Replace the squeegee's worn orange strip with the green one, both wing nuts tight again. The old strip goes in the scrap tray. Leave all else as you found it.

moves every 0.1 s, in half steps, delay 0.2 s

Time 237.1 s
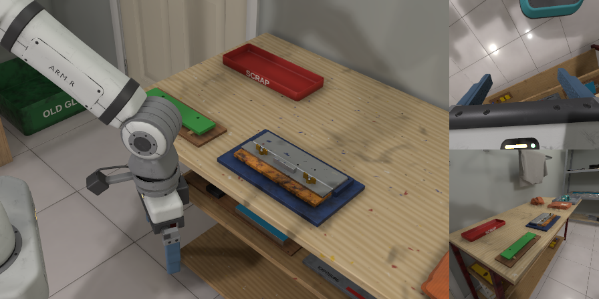C538 R473671402500600500463500593110e398562421

hold
B504500500
B514500500
B527500500
B537500500
B542500500
B542500500
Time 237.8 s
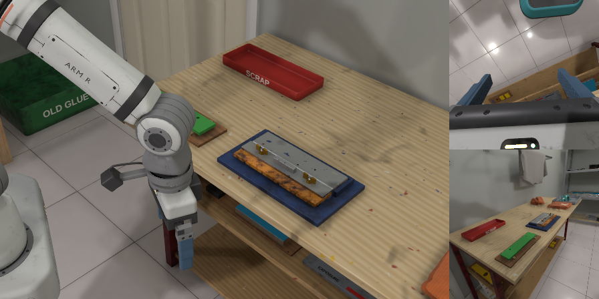C538 R482671406500600500463500593110e407562425

B536500500
B526500500
hold
hold
hold
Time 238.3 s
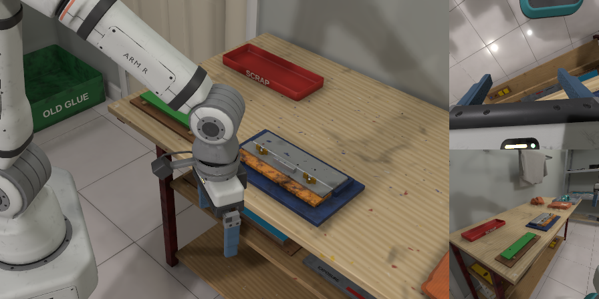C538 R496671412500600500463500593110e421562430

hold
hold
hold
R508502510500494500460
R520504524500486500460
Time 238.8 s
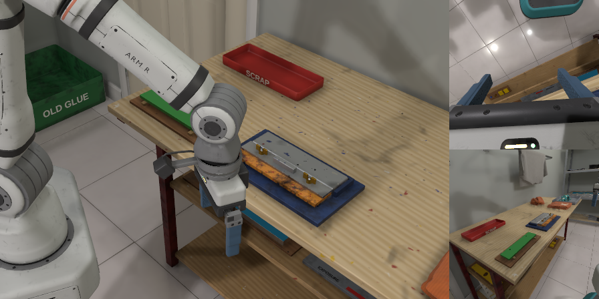C538 R496671412500600500463500593110e421562430

R535510549500474500460
R551512569500462500460
R563516585500452500460
R568518591500448500460
R568518593502448500460
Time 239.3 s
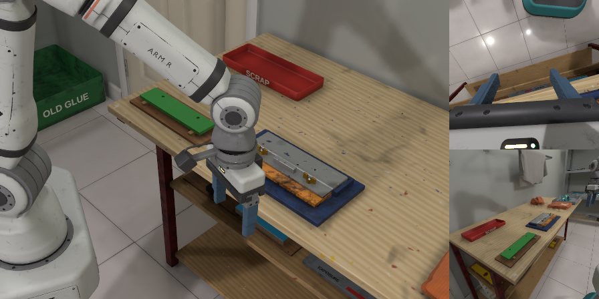C538 R508674427499600499437500578070e429563432

R570518595502448498460
R570518595502448498460
R570518595500446498460
R570518593500446500461
R570518593502446500500
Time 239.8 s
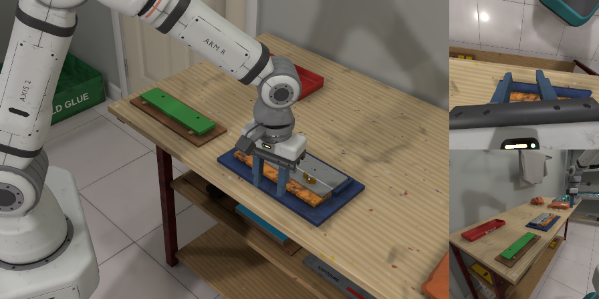C538 R526679450500600499409500542025e446570439

R570518593502448500500
R568516593502448498500
R566516589500450498500
R559514579500454498500
R545512559502466500500
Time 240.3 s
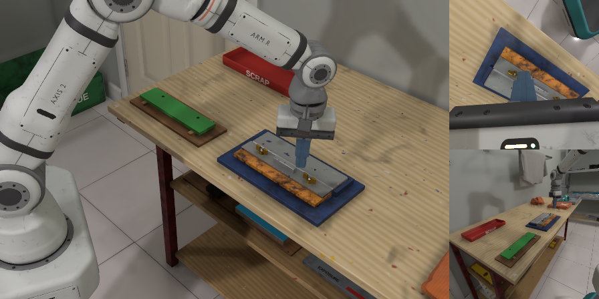C538 R543683473500600499400500498000e463580450

R527506538502478500500
R514502518
hold
hold
hold
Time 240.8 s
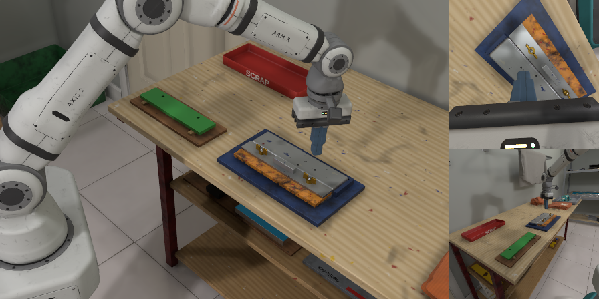C538 R549684480500600500401500484000e469586455

hold
R500510492
R502524486
R502540480
R502546478
R500542484
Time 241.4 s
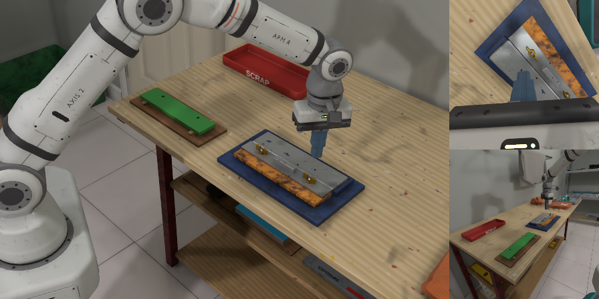C538 R549688478500600500401500484000e470587455

R498532494
R482520506
R466506509
R458498499
R460498483
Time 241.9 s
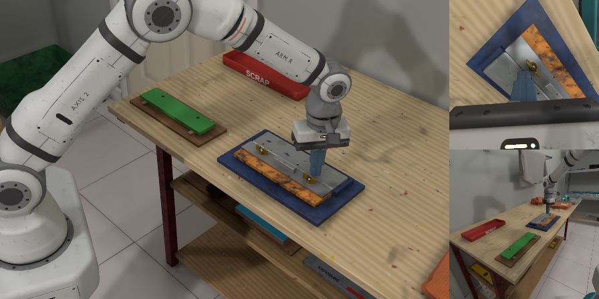C538 R546696477500600500401500484000e470588455

R469498465500502500500
R487496456500502500500
R511500456
R527500462
R540500481
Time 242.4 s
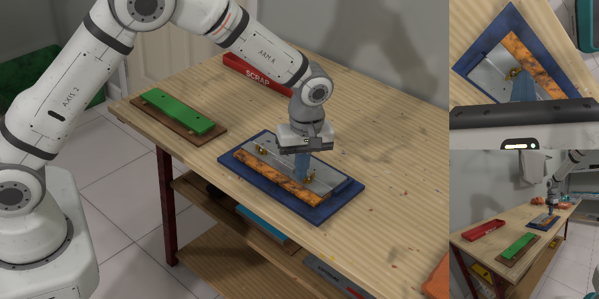C538 R540696471501600501401501485000e467584451

R544500499498502500500
R540498519
R527500536500502500500
R507498544
R489500544
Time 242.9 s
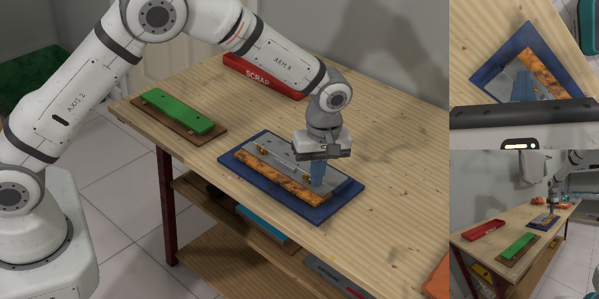C538 R549696469500600500401500486000e473589452

R471500536
R458500519
R456498497500502500500
R456498481
R473498464
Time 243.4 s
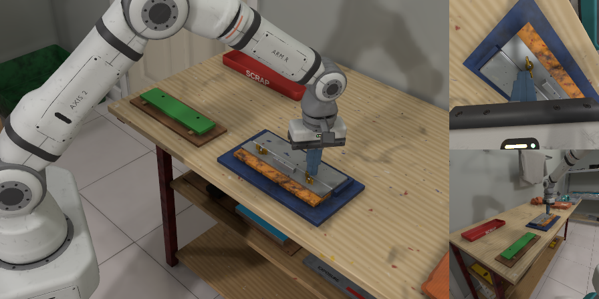C538 R545696477501600500401500486000e469586454

R491498454
R513500456500502502500
R531500467
R542500485500502500500
R544500503
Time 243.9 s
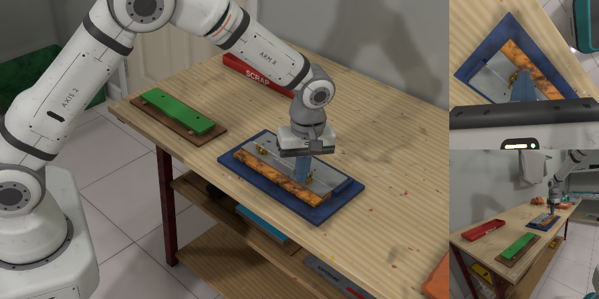C538 R543695468500600500401500488000e468585450

R538498523
R525500538
R505500544500502498500
R487500544
R467500531
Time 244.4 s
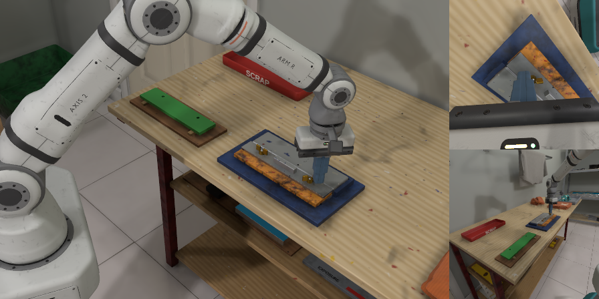C538 R550695472500600500401500488000e473589453

R456498515
R456498491
R458498477
R477498462500502502500
R495500454
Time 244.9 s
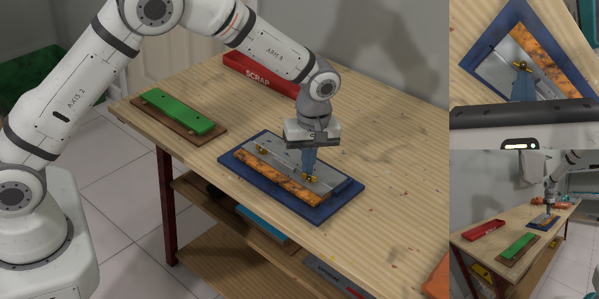C538 R542695476501600500401501489000e467585453

R517500456
R533500469500502500500
R542500489
R544500507
R538500525
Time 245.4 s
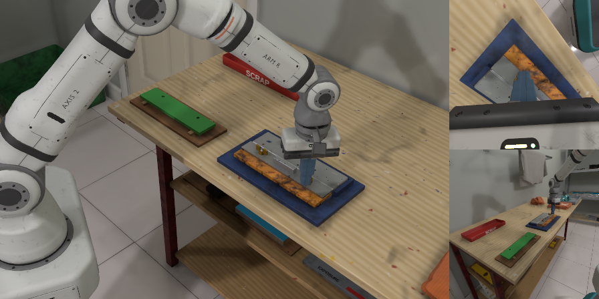C538 R545695467500600500400500490000e469586450

R521500540
R499498544
R483498544500502500500
R465500529
R456500511
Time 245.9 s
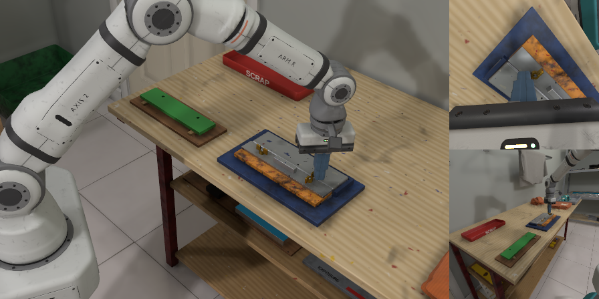C538 R549695475500600500400500491000e472589454

R454500489
R460498473500502500500
R481498460
R499498454
R521500458
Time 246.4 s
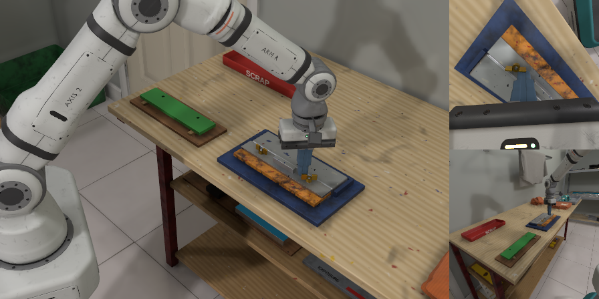C538 R540695473501600500400501492000e466584452

R537500471
R544500493500502500500
R544500509
R534500529
R515500542
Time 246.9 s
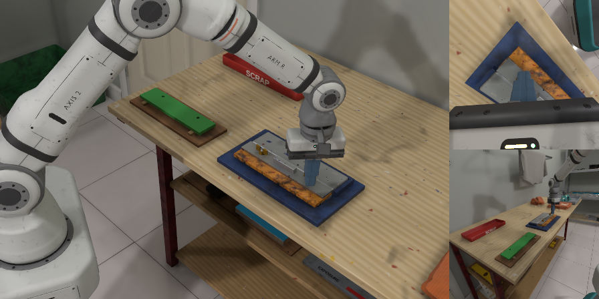C538 R547695467500600500400500493000e471587450

R495498546
R483496542
R482488526
R490480508500500500528
R492482490
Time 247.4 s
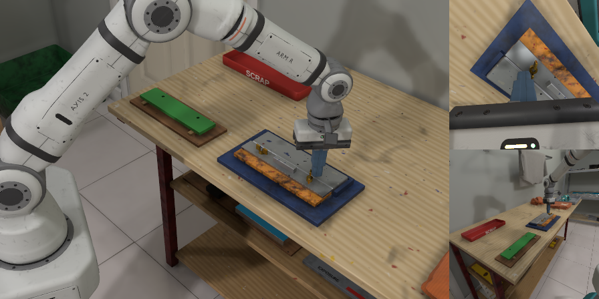C538 R548694477500600500400500493000e471588455

R488488480
R488494474
R490498476
hold
R496500496
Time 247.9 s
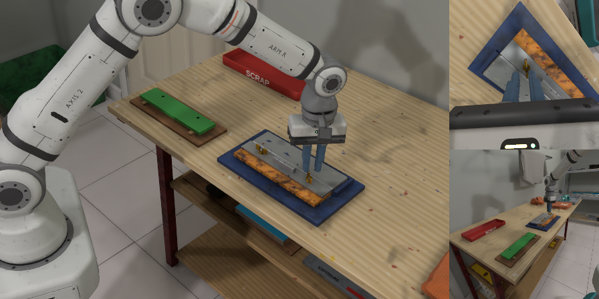C538 R546692472500600500400500493028e468585452

hold
hold
R500498500
hold
hold
R502498500
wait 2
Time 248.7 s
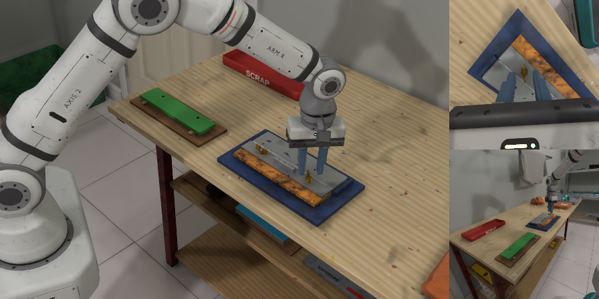C538 R545691472500600500400500493028e468585452

hold
R498510500
R498520502
R498528502500498500500
R500526502
R498516500
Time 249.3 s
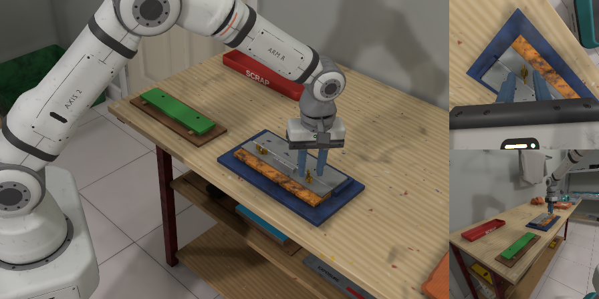C538 R545695472500600500400500493028e469586452

hold
hold
R500500500500500500472
hold
hold
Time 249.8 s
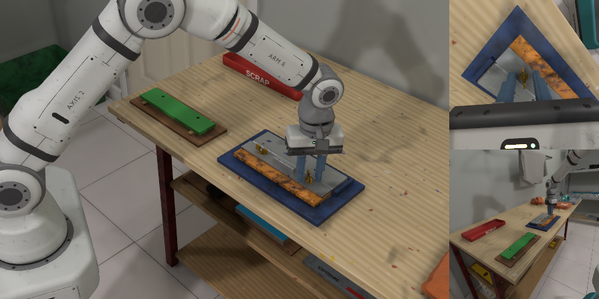C538 R545697472500600500400500492028e470587453

hold
hold
hold
R500498500500494500500
R500498500500454500500
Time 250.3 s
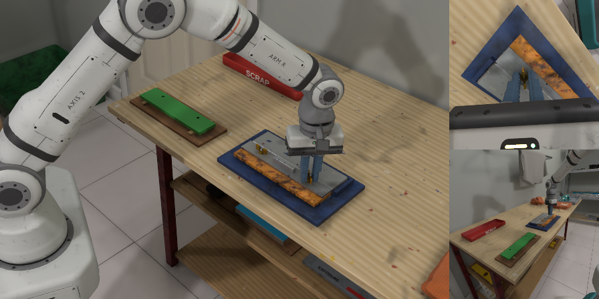C538 R545697472500600500400500492013e470587453

R500498500500412500500
R500498500500388500500
R500498500500384500500
R500498500500382500500
R500496500500390500500
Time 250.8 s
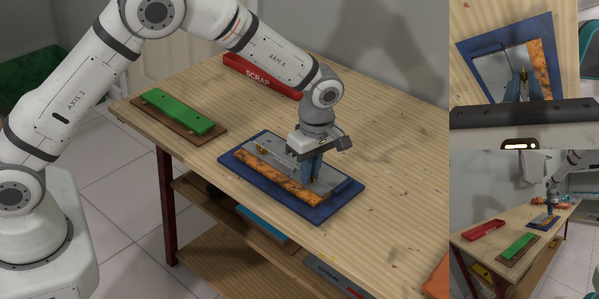C538 R545697472500600500437500423013e470587453

R500496498500428500500
R500494498
R500494500
R500496500500500500500
hold
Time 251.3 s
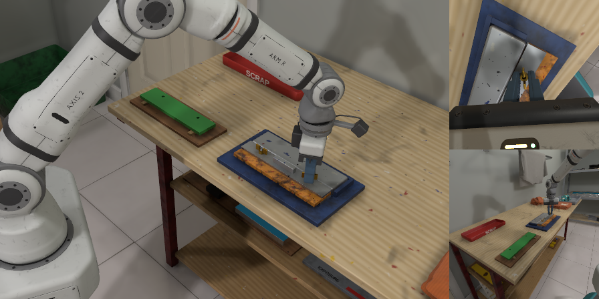C538 R545696472500600500474500403013e470586452

hold
R500490500
R502482504500506500500
R514482514500526500500
R526490526500548500500
R535498535500562500500
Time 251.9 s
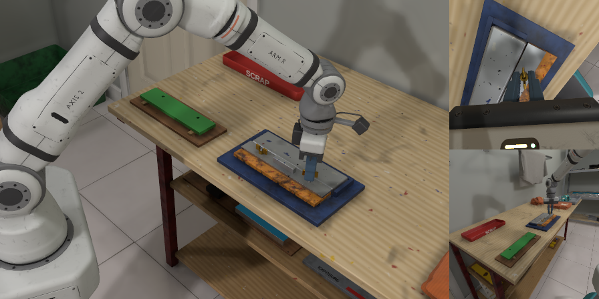C538 R546693473500600500468500405013e469586453

R537502535500566500500
R528514526500550500500
R516528516500528500500
R506528506502512500500
R502518502
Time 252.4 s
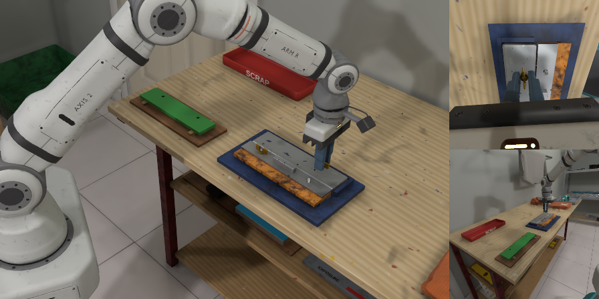C538 R554696480500600500430500429013e475593457

R500508498
hold
hold
hold
R500500500498500500511
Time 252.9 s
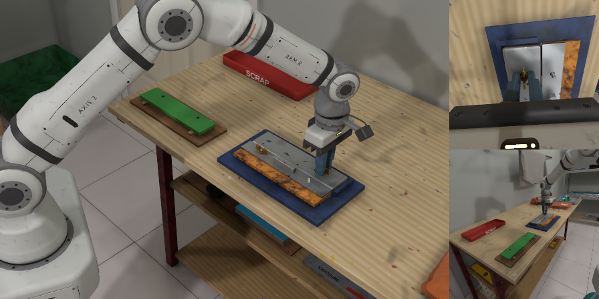C538 R554698480500600501428500430013e476594457

hold
hold
hold
hold
hold
R498498500
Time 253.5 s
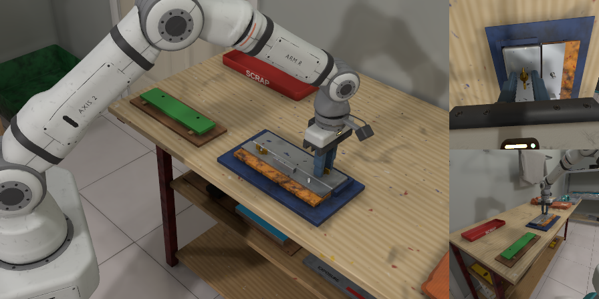C538 R554698480500600500428500430024e476594457

R498488500
R498476502500500500476
R490460508500506500500
R478454516500514500500
R451466531500528500500
R429484547500542500500
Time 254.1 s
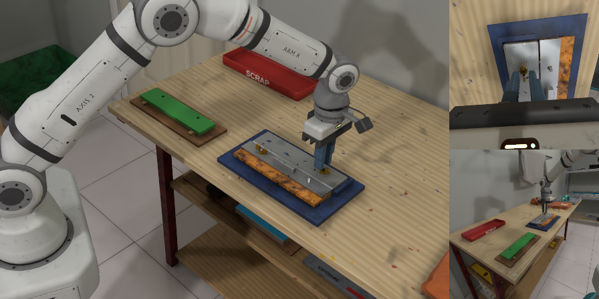C538 R551690483500600500424500435002e473591457

R415498559500550500500
R413498558500552500500
R419498555500548500500
R429498547500542500500
R447500535502530500500
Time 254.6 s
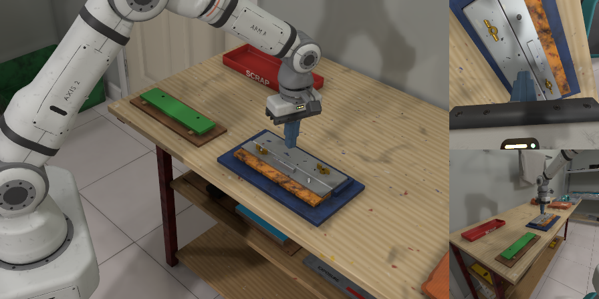C538 R532689495501600500405500468000e461582462

R468500521502520502500
R486500510
R496500504
R498500500500500500500
hold
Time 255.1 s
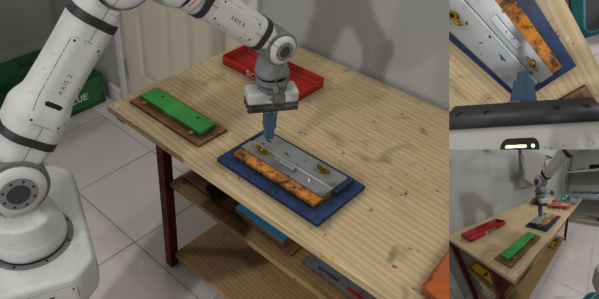C538 R525689501500600500401500484000e456580463

hold
R502510500
R502524502
R502532502
R498530502
